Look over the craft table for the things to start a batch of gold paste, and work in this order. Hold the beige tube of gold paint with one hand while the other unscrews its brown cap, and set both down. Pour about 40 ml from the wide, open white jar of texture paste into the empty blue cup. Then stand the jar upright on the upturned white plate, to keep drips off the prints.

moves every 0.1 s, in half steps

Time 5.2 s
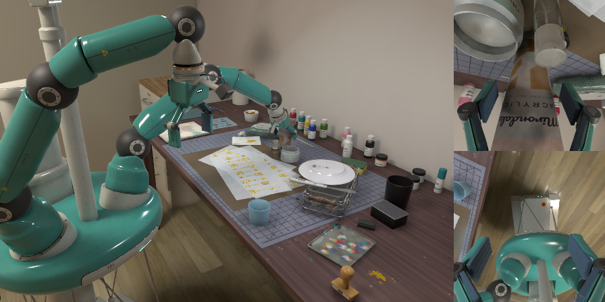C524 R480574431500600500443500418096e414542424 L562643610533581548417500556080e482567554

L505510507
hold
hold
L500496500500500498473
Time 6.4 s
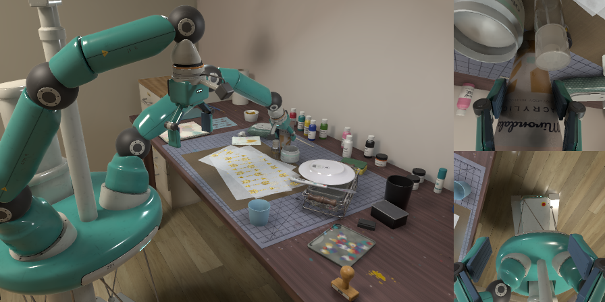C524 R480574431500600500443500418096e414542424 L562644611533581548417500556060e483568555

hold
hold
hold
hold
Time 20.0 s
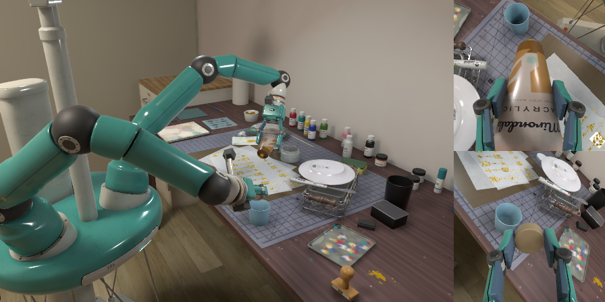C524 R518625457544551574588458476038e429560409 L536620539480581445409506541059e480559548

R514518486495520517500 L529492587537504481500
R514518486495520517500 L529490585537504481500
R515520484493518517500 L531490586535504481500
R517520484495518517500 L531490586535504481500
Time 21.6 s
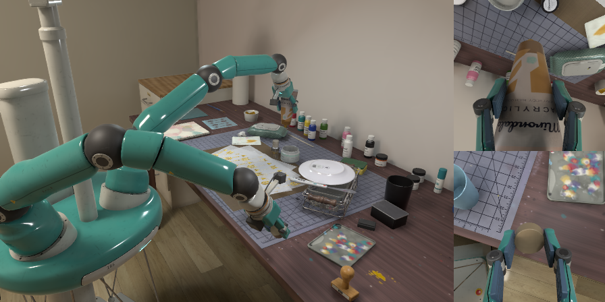C524 R532644443541582540574496433038e440571416 L563614615529586542417501556059e483568554

R512532488496516514500 L523540562522502489500
R509540491496514512500 L513564532511502494500
R505540495 L506578513
R502536498 L501580504502500498500
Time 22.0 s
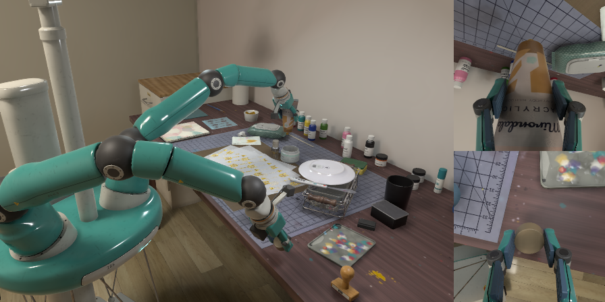C524 R534653442538586535569500427038e443578418 L566628621533581548418500557059e484573557

R500532498500500500500 L498578500
R500530498 L498572500
R498522500 L498560500
R498514502 L498544500
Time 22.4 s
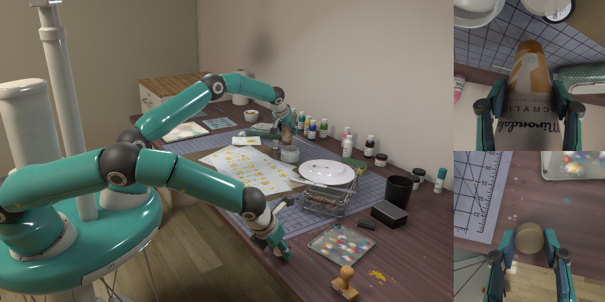C524 R534659441538586535569500427038e445582418 L566643621533581548417500556059e486577559

R498508502 L498524498
R498508500 L498510498
L500500500
hold
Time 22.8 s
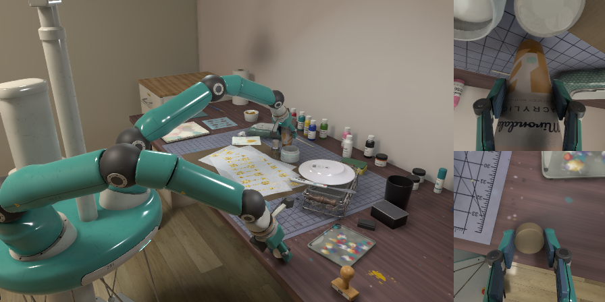C524 R534660441538586535568500427038e445583418 L566645621533581548417500556059e486578559

hold
R500500500500500500517 L500500500500500500523
hold
hold
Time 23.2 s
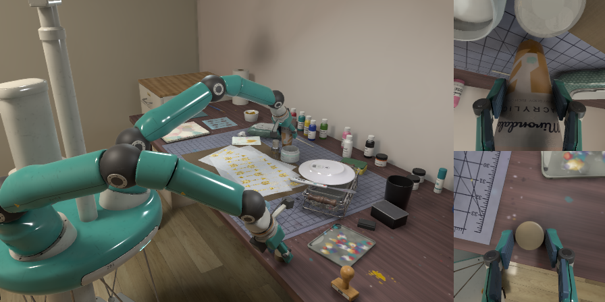C524 R534660441538586535568500427048e445583418 L566645621533581548417500556063e486578559

hold
hold
hold
hold
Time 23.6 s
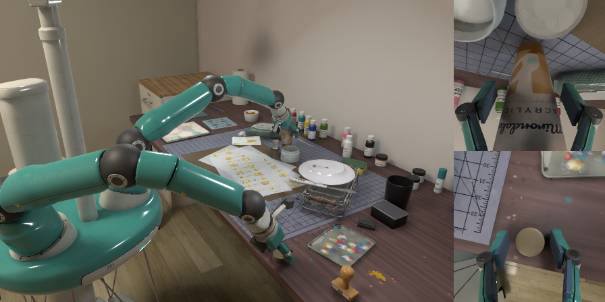C524 R534660441538586535568500427055e445583418 L566646621533581548417500556083e486578559

hold
R498486502 L493488493
R498470502 L487478482500500500504
R498446500 L477464468
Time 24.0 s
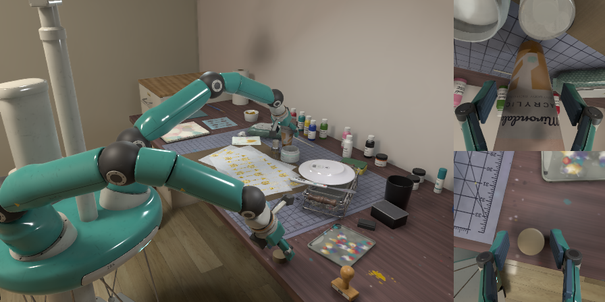C524 R533657442538586535569500427055e445581418 L564643618533581548417500556085e485575558

R496426497500500500503 L468456457500504500507
R485416492 L467454452500514502500
R470418483500500500507 L473462453497524504500
R446432470 L483478465497532506500
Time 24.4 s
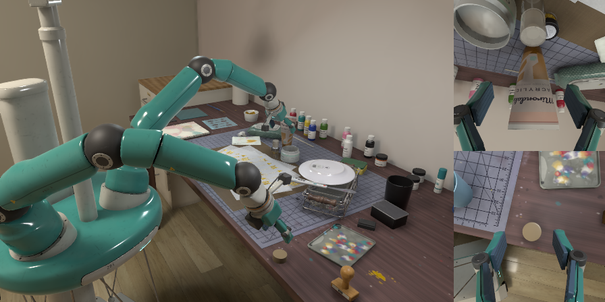C524 R529640439538586535568500427062e440571417 L558635609538582544425499566090e477561554

R427446459500500502506 L491494478497536506500
R416456453 L494500485497538506500
R414462453500500500507 L494500485497538506500
R412464450 L496498485497538506500
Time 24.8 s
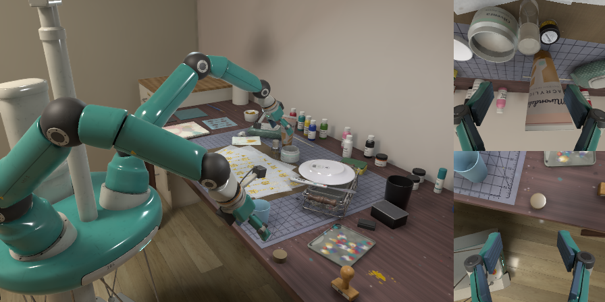C524 R512632429538585535568499427074e425555409 L557635605545584531446498584090e473558555

R413464448500500502506 L496498485497538506500
R412464450 L496500485497538506500
R412464450500498502506 L496500483497540506500
R412464450 L496500483497540506500
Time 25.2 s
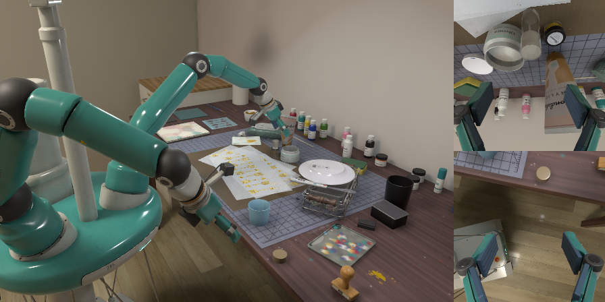C524 R493624418538586535568500427084e408545402 L556635602548586516471498596090e472558556

R412464450500500500507 L494500485499538506500
R414464451 L494500485499538506500
R414464451500500502506 L494500485497538506500
R420466453 L496500485497538506500
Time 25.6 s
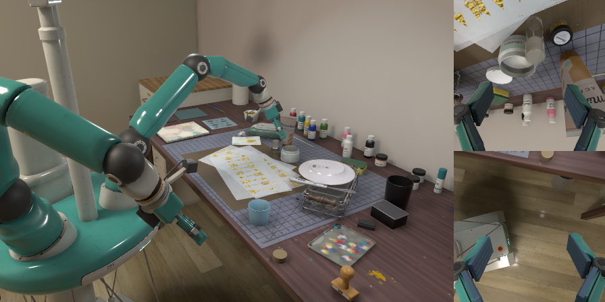C524 R475617408538586535568500427095e390538399 L555635598546589502499499600090e472560558

R429470459 L496500485497536506500
R450478470 L496500487497528504500
R468486481 L497498491500520502500
R485494492 L499500496500510502500
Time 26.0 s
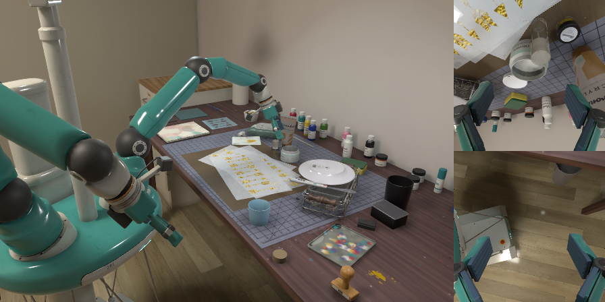C524 R465613403538586535568500427095e379536399 L555636596543590492518500598090e474562560

hold
hold
hold
hold
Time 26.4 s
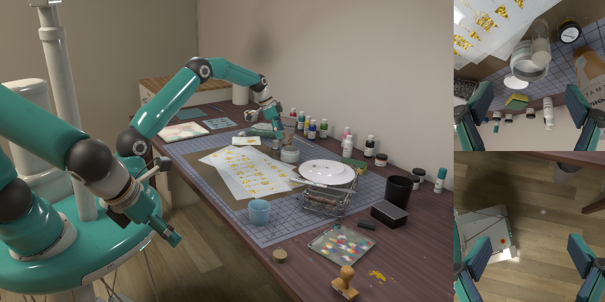C524 R465613403537586535568500427095e379536399 L555636596543590492518500598090e474563560

hold
R502498498
hold
hold
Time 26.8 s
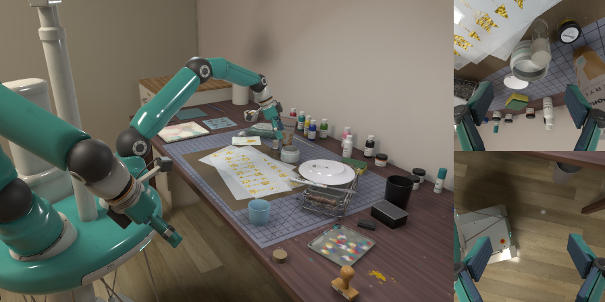C524 R466613402537586535568500427095e379536399 L555636596543590492518500598090e474563560

hold
L504508501
L510520500
L519538497
L525550496
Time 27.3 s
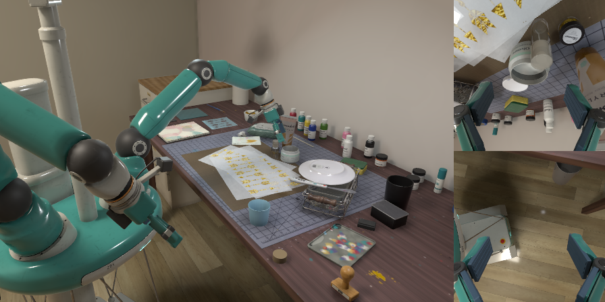C524 R466613402537586535568500427095e379536399 L557640596543590492518500598090e476566561

L527554494
L527552496
L523548495
L521544497
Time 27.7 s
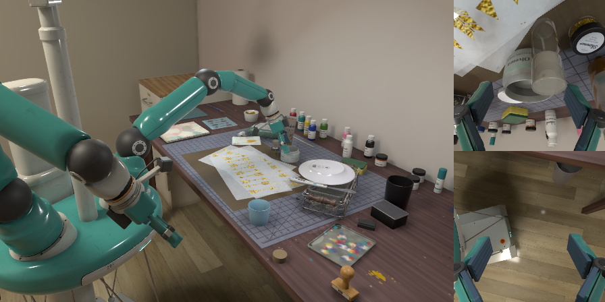C524 R466613402537586535568500427095e379536399 L562652595543590492518500598090e481574562

L517534496
L512526498
L506512499
hold
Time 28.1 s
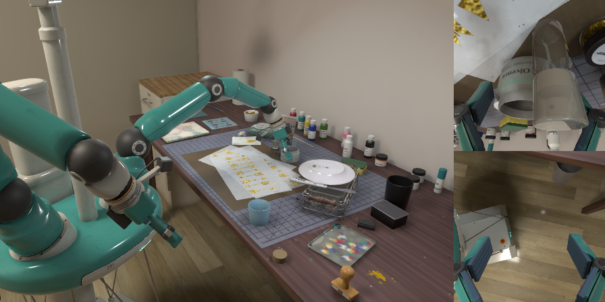C524 R466613402537586535568500427095e379536399 L565658594543590492518500598090e484579562

hold
L500496500500500500478
hold
hold
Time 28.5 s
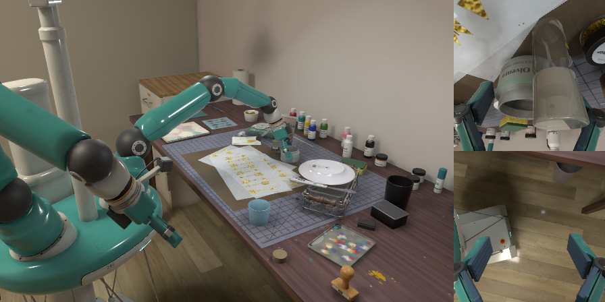C524 R466613402537586535568500427095e379536399 L565658594543590492518500598085e484579562

hold
hold
hold
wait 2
L500486500500500500490
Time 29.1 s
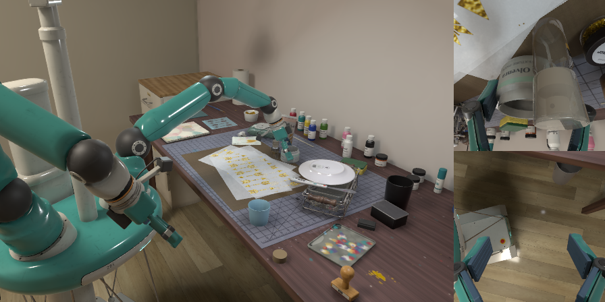C524 R466613402537586535568500427095e379536399 L565658594543590492518500598074e484579562

L500468500
L500440500
L498420500
L498408500
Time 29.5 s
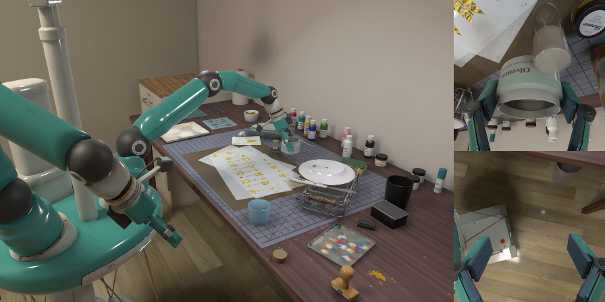C524 R466613402537586535568500427095e379536399 L565645594543590492518500598074e482574561

L497408493500498500500
L486416474500492500500
L473430449500484500500
L461456423500476500500
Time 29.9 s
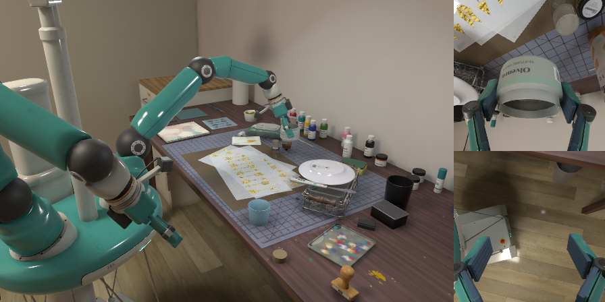C524 R466613402537586535568500427095e379536399 L562629587544590496509500600074e477562556

L453482408500472500500
L450498401500470500500
L448500401498470502500
L448500401498470502500
